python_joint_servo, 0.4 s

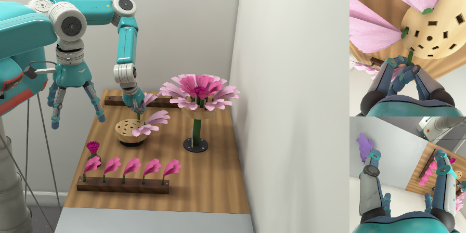R joints 106 44 -77 74 -71 100 143, 512 -152 447, 0 0 -100, 0 100 0, 126, tips 0 -73 123, 72 0 123, 0 72 123, -72 0 123. L joints 61 72 -89 118 60 -83 152, 360 407 111, 3 39 -92, -9 -92 -39, 0, tips 0 -23 80, 9 0 123, 0 6 96, -10 0 123. Torso joints 547. Base. Camera 1065 -817 946, -35 78 -52, 90 43 4
right.servo_j([1.842, 0.772, -1.336, 1.284, -1.235, 1.740, 2.498])
right.gripper.move(0.126)
right.move_thumb(0.000, -0.073, 0.123)
right.move_index(0.072, 0.000, 0.123)
right.move_middle(0.000, 0.072, 0.123)
right.move_ring(-0.072, 0.000, 0.123)
left.servo_j([1.060, 1.256, -1.553, 2.065, 1.042, -1.443, 2.649])
left.gripper.move(0.000)
left.move_thumb(0.000, -0.023, 0.080)
left.move_index(0.009, 0.000, 0.123)
left.move_middle(0.000, 0.006, 0.096)
left.move_ring(-0.010, 0.000, 0.123)
torso.move(0.547)
base.move(0.000, 0.000, 0.000)

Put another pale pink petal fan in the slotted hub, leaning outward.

left.servo_j([1.055, 1.252, -1.554, 2.056, 1.040, -1.439, 2.645])
left.move_thumb(0.000, -0.024, 0.085)
left.move_index(-0.002, 0.000, 0.118)
left.move_middle(0.000, 0.013, 0.084)
left.move_ring(0.001, 0.000, 0.118)
